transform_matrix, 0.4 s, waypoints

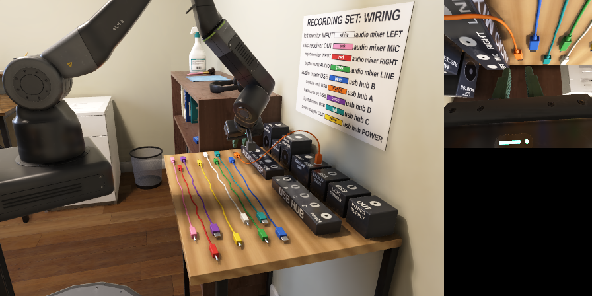R 595 -63 828, 32 62 -72, -93 35 -11, 23. Base. Camera 19 -835 1153, 52 79 -34, 84 -55 0
matrix: -0.189 -0.929 0.318 0.595 -0.700 0.355 0.619 -0.063 -0.688 -0.105 -0.718 0.828; gripper: 0.023
base: 0.000 0.000 0.000

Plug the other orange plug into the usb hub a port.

matrix: -0.237 -0.919 0.314 0.613 -0.662 0.390 0.640 -0.025 -0.711 -0.056 -0.701 0.780
